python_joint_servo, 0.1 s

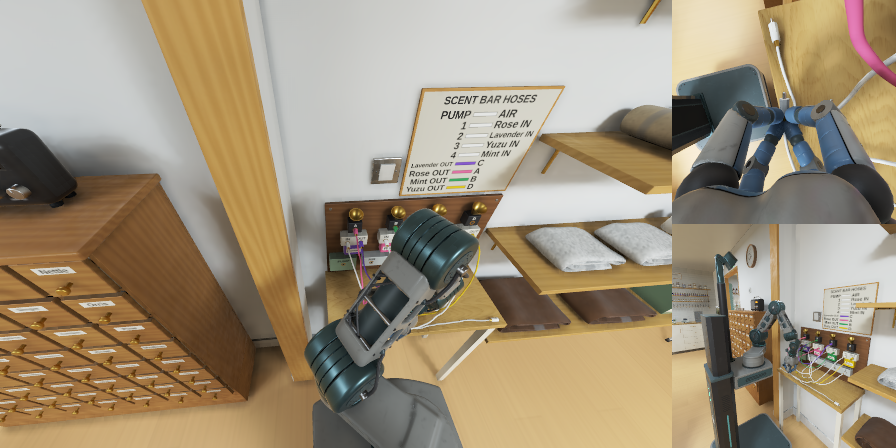R joints -48 111 30 130 -16 34 4, 346 -35 50, 8 34 -94, 53 -81 -25, 6, tips 0 -14 156, 16 0 157, 0 11 158, -10 0 159. Torso joints 550. Base. Camera 24 154 810, 75 -8 -66, -11 -99 0
arm.servo_j([-0.842, 1.929, 0.527, 2.277, -0.284, 0.592, 0.063])
arm.gripper.move(0.006)
arm.move_thumb(0.000, -0.014, 0.156)
arm.move_index(0.016, 0.000, 0.157)
arm.move_middle(0.000, 0.011, 0.158)
arm.move_ring(-0.010, 0.000, 0.159)
torso.move(0.550)
base.move(0.000, 0.000, 0.000)

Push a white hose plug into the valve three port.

arm.servo_j([-0.769, 2.034, 0.473, 2.300, -0.287, 0.661, 0.005])
arm.gripper.move(0.000)
arm.move_thumb(0.000, 0.006, 0.143)
arm.move_index(-0.015, 0.000, 0.135)
arm.move_middle(0.000, -0.025, 0.132)
arm.move_ring(0.025, 0.000, 0.132)
